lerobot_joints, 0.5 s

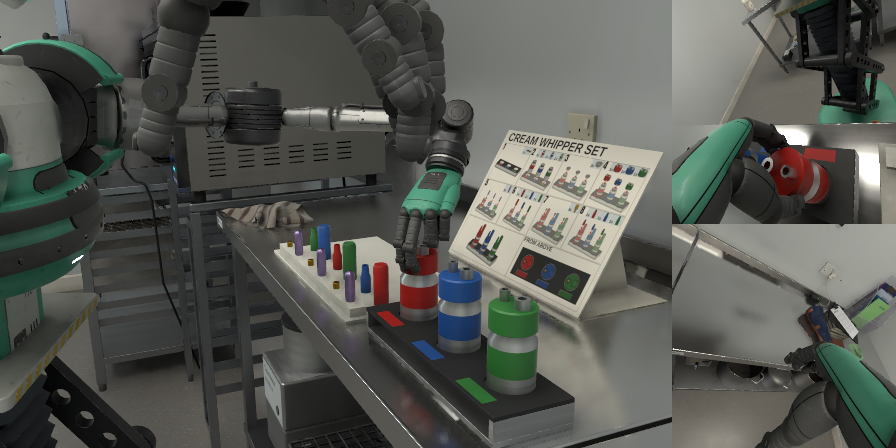R joints 120 95 -72 121 -90 101 -146, 341 -404 397, -1 0 -100, 98 -19 -1, 96, tips 15 -12 123, 21 106 124, 4 106 125, -13 107 122, -28 104 102. L joints 86 37 -86 53 121 -99 -106, 520 234 130, -1 1 -100, 57 82 0, 50, tips 15 -13 124, 24 -78 125, 6 -77 124, -10 -43 56, -22 -42 50. Torso joints 345. Base. Camera 351 -692 426, 5 97 -25, 100 -6 -3
{"right_j1.pos": 120.1, "right_j2.pos": 95.4, "right_j3.pos": -72.4, "right_j4.pos": 121.1, "right_j5.pos": -90.5, "right_j6.pos": 100.7, "right_j7.pos": -146.1, "right_grip.pos": 100, "right_thumb_x.pos": 15.0, "right_thumb_y.pos": -12.0, "right_thumb_z.pos": 123.1, "right_index_x.pos": 21.1, "right_index_y.pos": 105.6, "right_index_z.pos": 124.2, "right_middle_x.pos": 4.0, "right_middle_y.pos": 106.3, "right_middle_z.pos": 125.3, "right_ring_x.pos": -12.5, "right_ring_y.pos": 106.7, "right_ring_z.pos": 121.6, "right_little_x.pos": -28.1, "right_little_y.pos": 104.4, "right_little_z.pos": 102.2, "left_j1.pos": 86.0, "left_j2.pos": 37.0, "left_j3.pos": -86.1, "left_j4.pos": 53.3, "left_j5.pos": 121.1, "left_j6.pos": -99.4, "left_j7.pos": -106.2, "left_grip.pos": 52, "left_thumb_x.pos": 14.8, "left_thumb_y.pos": -12.8, "left_thumb_z.pos": 124.2, "left_index_x.pos": 24.2, "left_index_y.pos": -77.6, "left_index_z.pos": 125.0, "left_middle_x.pos": 6.0, "left_middle_y.pos": -77.1, "left_middle_z.pos": 124.3, "left_ring_x.pos": -10.0, "left_ring_y.pos": -42.5, "left_ring_z.pos": 56.0, "left_little_x.pos": -21.8, "left_little_y.pos": -41.6, "left_little_z.pos": 50.5, "t1.pos": 345.0, "forward.pos": 0.0, "left.pos": 0.0, "turn_left.pos": 0.0}

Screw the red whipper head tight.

{"right_j1.pos": 120.0, "right_j2.pos": 95.5, "right_j3.pos": -72.6, "right_j4.pos": 121.3, "right_j5.pos": -90.6, "right_j6.pos": 100.4, "right_j7.pos": -146.0, "right_grip.pos": 100, "right_thumb_x.pos": 14.9, "right_thumb_y.pos": -12.0, "right_thumb_z.pos": 123.1, "right_index_x.pos": 21.1, "right_index_y.pos": 105.6, "right_index_z.pos": 124.3, "right_middle_x.pos": 3.9, "right_middle_y.pos": 106.3, "right_middle_z.pos": 125.3, "right_ring_x.pos": -12.6, "right_ring_y.pos": 106.7, "right_ring_z.pos": 121.6, "right_little_x.pos": -28.2, "right_little_y.pos": 104.3, "right_little_z.pos": 102.2, "left_j1.pos": 86.0, "left_j2.pos": 39.1, "left_j3.pos": -87.2, "left_j4.pos": 56.0, "left_j5.pos": 122.4, "left_j6.pos": -95.4, "left_j7.pos": -101.8, "left_grip.pos": 36, "left_thumb_x.pos": 21.2, "left_thumb_y.pos": -55.8, "left_thumb_z.pos": 111.3, "left_index_x.pos": 21.9, "left_index_y.pos": -57.3, "left_index_z.pos": 120.9, "left_middle_x.pos": 5.5, "left_middle_y.pos": -58.2, "left_middle_z.pos": 118.6, "left_ring_x.pos": -10.3, "left_ring_y.pos": -41.9, "left_ring_z.pos": 56.4, "left_little_x.pos": -21.4, "left_little_y.pos": -41.6, "left_little_z.pos": 50.4, "t1.pos": 346.3, "forward.pos": 0.0, "left.pos": 0.0, "turn_left.pos": 0.0}
